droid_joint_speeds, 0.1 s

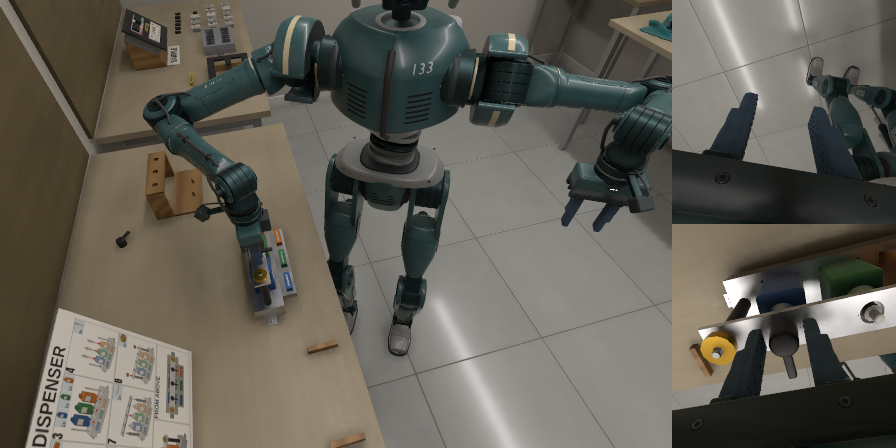R joints 62 57 -71 118 75 -92 118, 391 -231 980, 0 1 -100, -87 -50 -1, 34. L joints 119 104 -102 132 -84 107 -150, 260 408 1111, -1 0 -100, 0 -100 0, 46. Torso joints 486. Base. Camera 876 94 1687, -64 -18 -74, -25 97 -2

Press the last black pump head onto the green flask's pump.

[0.16, 0.02, 0.13, 0.09, 0.20, -0.21, 0.05, 0.69, 0.00, 0.01, 0.00, 0.00, -0.01, -0.01, -0.01, 0.59, 0.003, 0.000, 0.000, 0.00]
